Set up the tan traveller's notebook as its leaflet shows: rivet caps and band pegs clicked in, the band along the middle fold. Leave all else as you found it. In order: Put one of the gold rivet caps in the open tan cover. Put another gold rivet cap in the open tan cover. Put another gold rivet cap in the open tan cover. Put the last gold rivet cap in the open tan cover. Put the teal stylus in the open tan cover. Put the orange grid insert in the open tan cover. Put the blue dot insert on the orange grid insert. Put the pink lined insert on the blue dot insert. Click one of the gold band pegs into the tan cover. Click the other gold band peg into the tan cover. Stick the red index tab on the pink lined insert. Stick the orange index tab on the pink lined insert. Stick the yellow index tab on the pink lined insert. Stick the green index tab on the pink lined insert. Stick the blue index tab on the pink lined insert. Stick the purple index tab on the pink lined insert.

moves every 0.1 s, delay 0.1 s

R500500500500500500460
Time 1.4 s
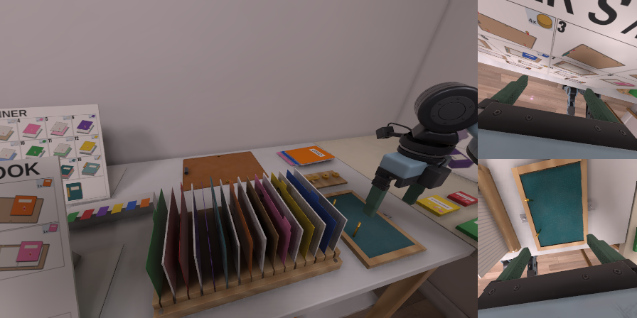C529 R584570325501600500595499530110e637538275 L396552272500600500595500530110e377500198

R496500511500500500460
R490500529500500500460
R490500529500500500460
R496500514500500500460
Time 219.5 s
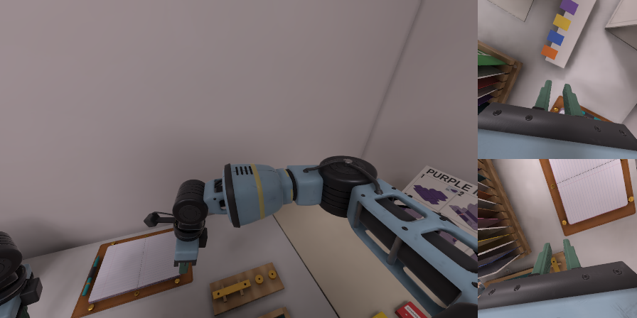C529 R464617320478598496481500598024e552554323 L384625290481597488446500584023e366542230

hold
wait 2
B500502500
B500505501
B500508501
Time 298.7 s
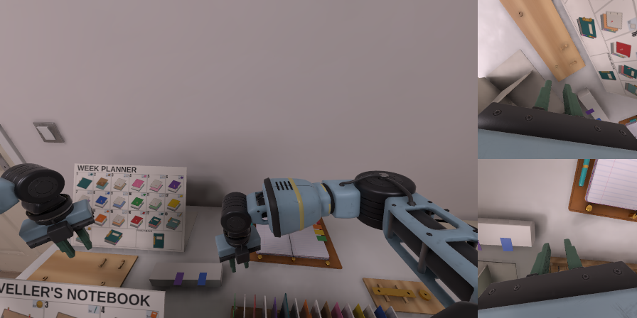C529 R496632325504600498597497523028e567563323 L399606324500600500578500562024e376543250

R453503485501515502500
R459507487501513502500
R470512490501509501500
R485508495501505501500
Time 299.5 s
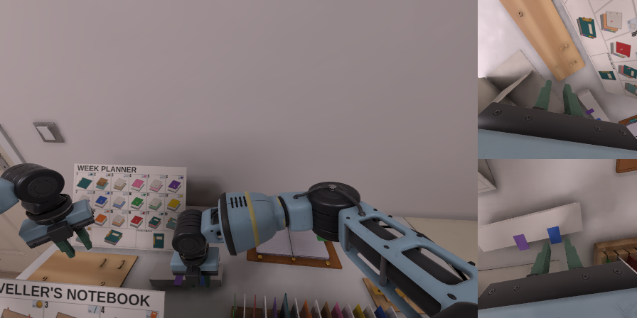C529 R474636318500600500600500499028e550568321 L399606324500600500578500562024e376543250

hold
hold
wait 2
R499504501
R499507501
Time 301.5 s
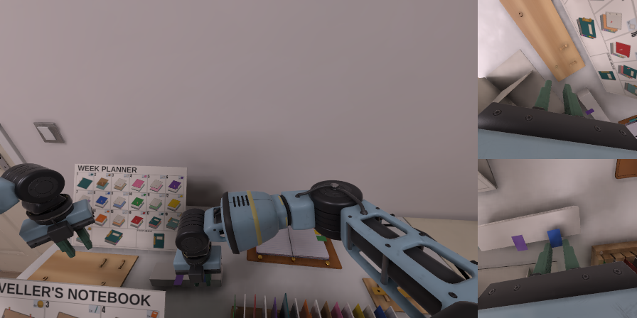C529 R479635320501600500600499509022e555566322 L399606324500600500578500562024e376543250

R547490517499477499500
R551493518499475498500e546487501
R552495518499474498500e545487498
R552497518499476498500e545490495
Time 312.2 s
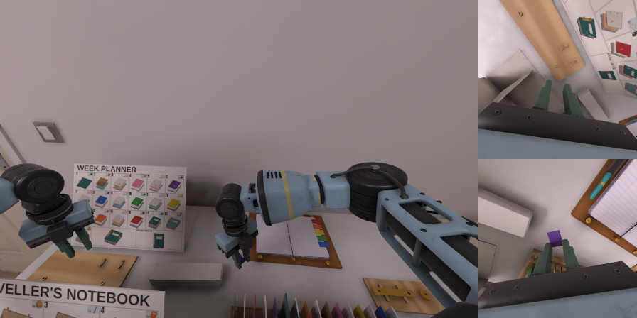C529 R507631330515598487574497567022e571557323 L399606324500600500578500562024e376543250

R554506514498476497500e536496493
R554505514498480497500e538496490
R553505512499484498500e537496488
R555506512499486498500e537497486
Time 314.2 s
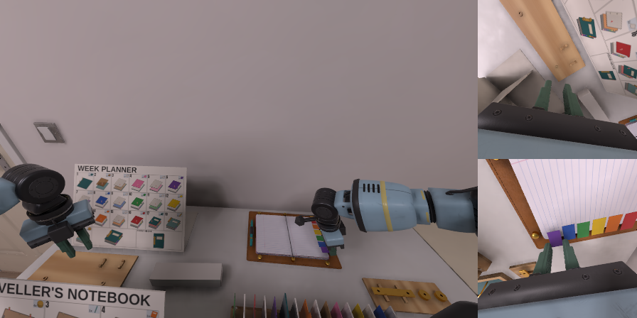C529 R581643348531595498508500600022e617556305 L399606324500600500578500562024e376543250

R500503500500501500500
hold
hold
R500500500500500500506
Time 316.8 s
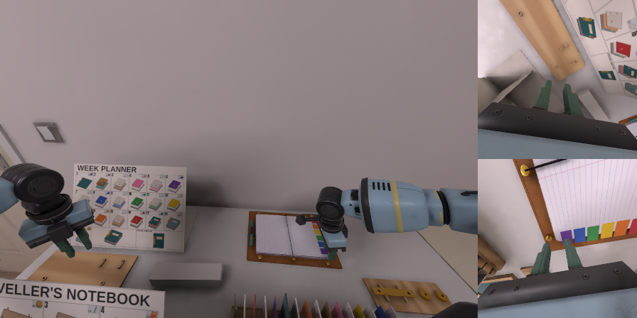C529 R577640343521598495508504600028e620554302 L399606323500600500578500562024e376543250

R502481495
R504461488
R505454485
R505456485
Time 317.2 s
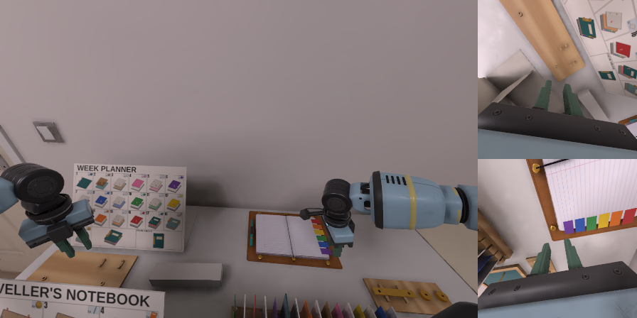C529 R578629339520598495508503600028e623552298 L399606324500600500578500562024e376543250

R505456486e514487484
R505459487e511488486
R503474491
hold
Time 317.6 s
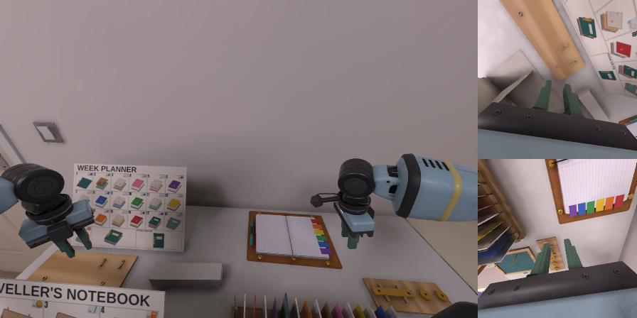C529 R580610334520598495508503600028e630547291 L399606324500600500578500562024e376543250

hold
hold
hold
hold
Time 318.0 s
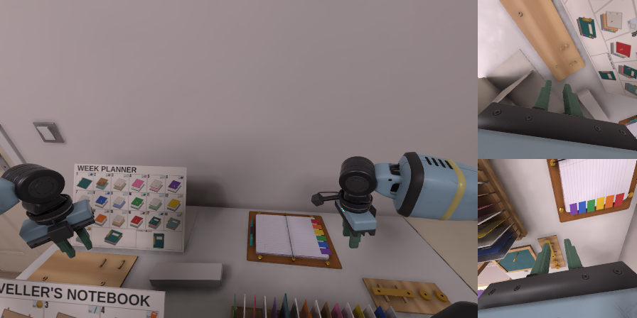C529 R580611333521598495508504600028e630547291 L399606324500600500578500562024e376543250

hold
hold
hold
hold
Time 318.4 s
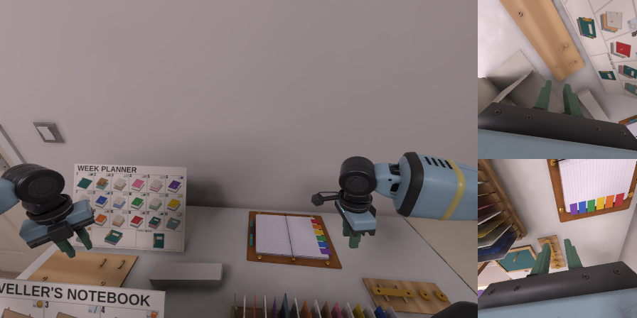C529 R580611333521598495508504600028e630547291 L399606324500600500578500562024e376543250

hold
hold
hold
hold
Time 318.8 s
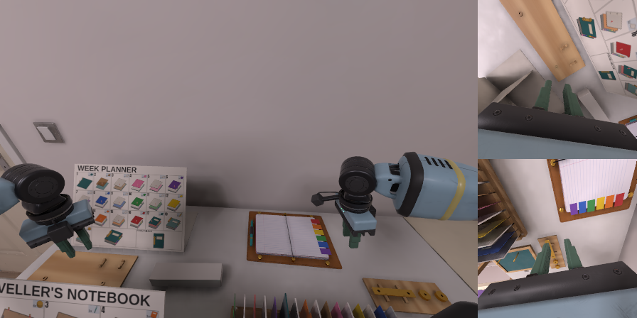C529 R580611333521598495508504600028e630547291 L399606324500600500578500562024e376543250

done
